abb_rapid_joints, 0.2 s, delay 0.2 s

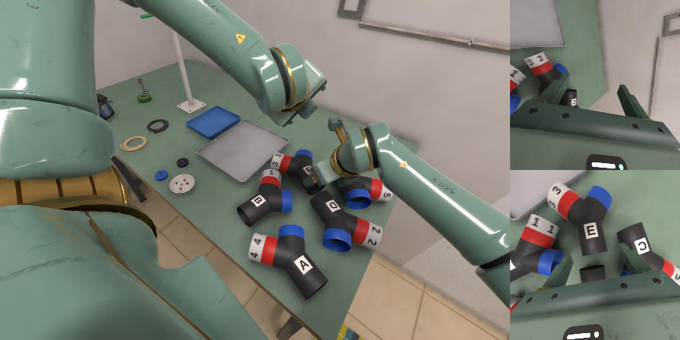R joints 84 -11 -83 66 -141 77 -17, 531 203 96, 28 40 -87, 93 -32 15, 86. L joints -23 133 32 136 70 -80 18, 524 296 268, 79 25 -56, 62 -29 73, 88. Torso joints 274. Camera 148 58 508, 47 50 -73, 73 -69 0
T_ROB_R: MoveAbsJ [84.3,-11.0,-83.0,66.1,-141.0,76.8,-16.9], vmax, fine, tool0;
T_ROB_R: g_MoveTo 86.0;
T_ROB_L: MoveAbsJ [-23.3,133.1,31.7,136.2,69.8,-79.9,18.2], vmax, fine, tool0;
T_ROB_L: g_MoveTo 88.0;
Set_torso [273.6];

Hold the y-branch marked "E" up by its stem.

T_ROB_R: MoveAbsJ [79.7,-15.4,-84.0,55.9,-140.9,70.3,-19.5], vmax, fine, tool0;
